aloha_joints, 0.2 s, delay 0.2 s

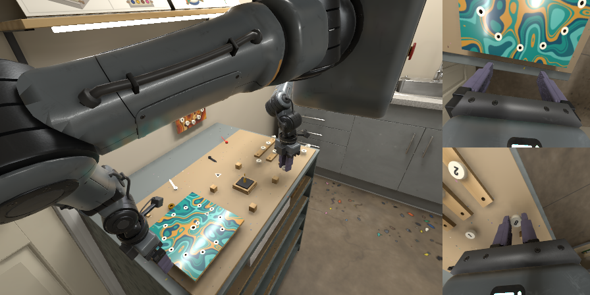R joints 61 36 -121 124 -60 -45 102, 188 -160 58, 0 0 -100, -94 34 1, 23. L joints 79 79 -125 105 -42 -3 -159, 305 434 80, 0 -18 -98, -100 0 0, 94. Torso joints 765. Base. Camera -86 584 633, 55 -66 -52, -79 -61 -7
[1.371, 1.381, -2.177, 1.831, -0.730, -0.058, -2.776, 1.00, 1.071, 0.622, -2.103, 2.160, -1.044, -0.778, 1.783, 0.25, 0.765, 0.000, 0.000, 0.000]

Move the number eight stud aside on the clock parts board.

[1.370, 1.379, -2.177, 1.830, -0.730, -0.058, -2.775, 1.00, 1.025, 0.677, -2.100, 2.097, -0.945, -0.780, 1.800, 0.39, 0.766, 0.000, 0.000, 0.000]
